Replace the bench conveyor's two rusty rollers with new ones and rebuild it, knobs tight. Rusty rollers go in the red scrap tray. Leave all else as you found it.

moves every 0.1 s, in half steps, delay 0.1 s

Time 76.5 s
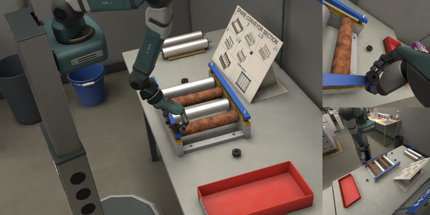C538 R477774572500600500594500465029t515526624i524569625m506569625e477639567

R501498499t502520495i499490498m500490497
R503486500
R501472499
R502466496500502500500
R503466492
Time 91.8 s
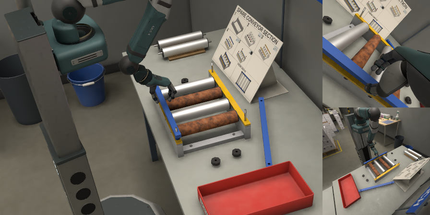C538 R465777618502600501597498525034t515522624i524571625m506571625e481649618

R499532499
R500518500
hold
hold
Rt500505500i500494500m500495500
Rt500511500i500488500m500489500
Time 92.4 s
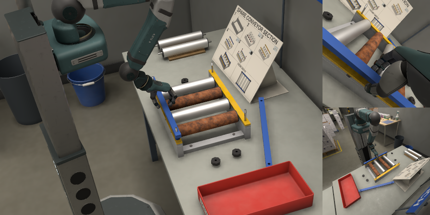C538 R465782618503600501597497525032t515523624i524570625m506570625e482655618

hold
Rt500505500i500495500m500495500
Rt500504499i499496499m500498499
Rt502519494i498490496m499491496
Rt504532486i497483493m499485492
Rt504535483i497481492m499483491
Rt504536483i497480492m499482491
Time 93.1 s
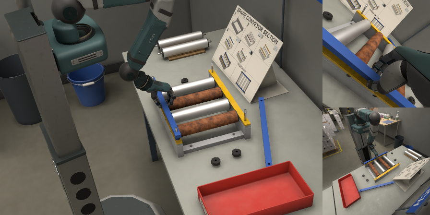C538 R465782618503600501597497525016t515531624i523562625m507562625e482655618

R497494500m499483492
R496486498
R496474498t504534485i497481493
R497466500t503531486i497482493m498484493
R499462501t503529488i497483494
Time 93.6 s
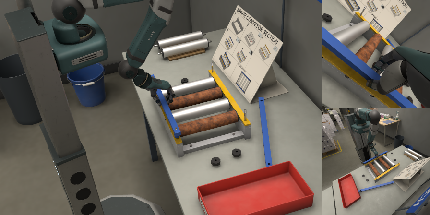C538 R465777618503600501597497525016t516531624i525562626m508562625e481650618

R500462500500500500500t502527489i497484494m498486494
R500462500t502525490
R500464500t502524491i497485495m498487495
R500466500t502523491i497486495m498488495
R500470500t502523492
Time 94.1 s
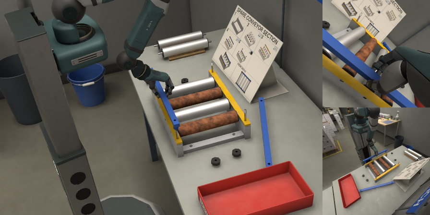C538 R465767617503600501597497525016t516531624i524562626m507562625e480639617

R501482501t502523492
R501492501t502524491
hold
hold
R507498513500496500500t503527490i498485495m500488494
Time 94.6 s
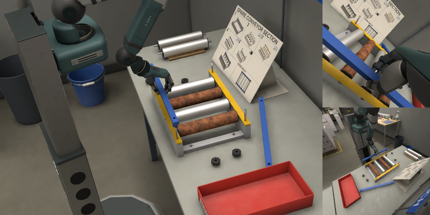C538 R465765618503600501597497525016t515530624i524561626m506562625e480636617

R517494530500490500500
R531494553500484500500m499487494
R541496574500480500500t502526490i497486495
R546496585500478500500
R550496592500478500500t502525491i497487495m499488495
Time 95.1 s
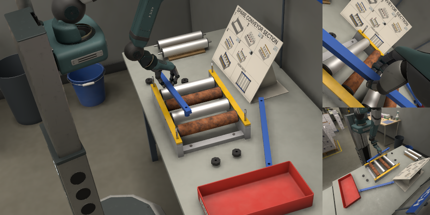C538 R474764633503600501592497539016t515530624i524561626m506561625e473629629

R552498597500478500500
R549498599500480500500
R542498603500480500500
R534496605501482499500
R527496606501482499500
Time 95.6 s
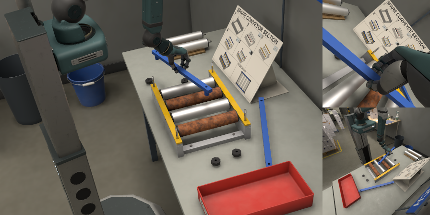C538 R486764660502600501583497556016t515530624i524561626m506561625e465624641

R522498608500482500500
R513500608500482500500
R506498609501482499500
R502496610501482499500
R500498612500482500500
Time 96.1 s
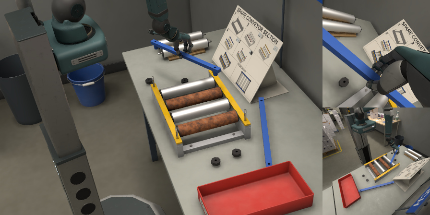C538 R490764690502600502571497570016t515530624i524561626m506561625e457626652

R499504610500484500500
R499512608501486499500
R499528596501488499500
R499546581501490499500
R500568552501494499500
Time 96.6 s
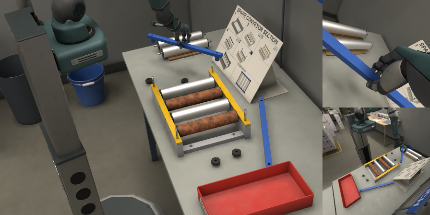C538 R490770717502600502562497579016t515530624i524561626m506561625e451638662

R499586525
R498596507
R499598499
R500582497501500499500
R500562497
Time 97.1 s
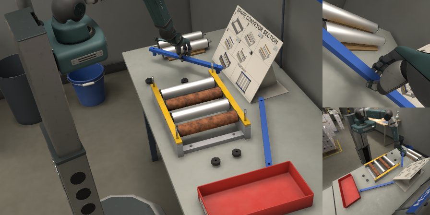C538 R490795721502600502561497580016t515530624i524561626m506561625e451663664

R500542497
R499528496t502519494i499490497m500491497
R500514497t501507498i500497499m500497499
R501504499t500499500i500501500m500501500
Rt500497500i499503500m500503500
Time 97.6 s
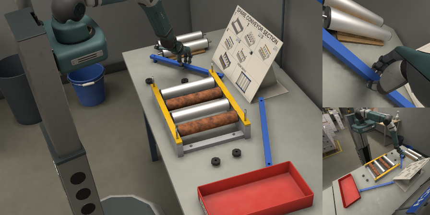C538 R490801720503600502561497580018t515529624i524562626m506562626e450671663

Rt500495500i499505500m500505500
Rt500492500i500510500m500509500
Rt500495500i500508500
Rt500498500i500504500m500504500
hold
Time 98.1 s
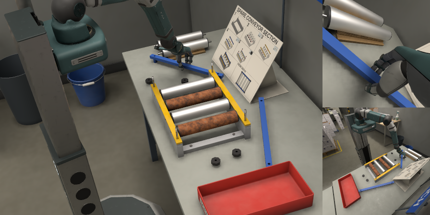C538 R490801720503600502561497579034t515522624i523571626m506571626e450671663

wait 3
R500484500
R502466496
R506454483500504500500
R514450465499506501500
R522446444499510501500
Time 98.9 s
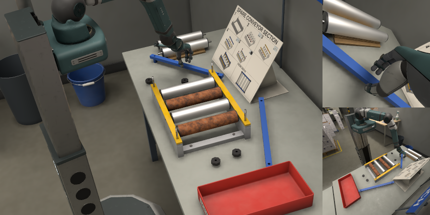C538 R491794718503600502562497578034t515522624i523571626m506571626e453660663

R528442427499514501500
R533442418499516501500
R533444415499516501500
R536448412499518501500
R534456413499518501500
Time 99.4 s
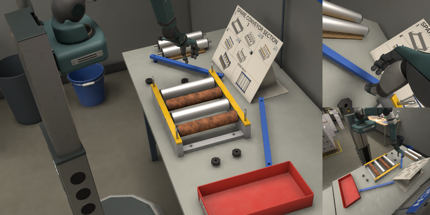C538 R499778697502600502572497569034t515522624i523571626m506571626e461641654

R531470425499516501500
R526484437499512501500
R522492453500510500500
R518498461500508500500
R523500451499510501500
